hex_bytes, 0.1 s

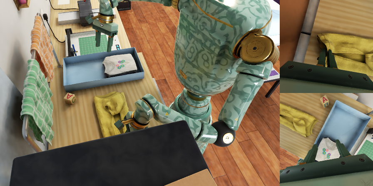R -167 602 793, -17 95 -26, -82 1 58, 60. L -51 750 380, -40 91 -14, -28 2 96, 7. Base. Camera 795, 1 76 64, 100 -1 0

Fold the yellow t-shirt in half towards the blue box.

80080080080080080074782D82A79B80E7FA806EE1800800800
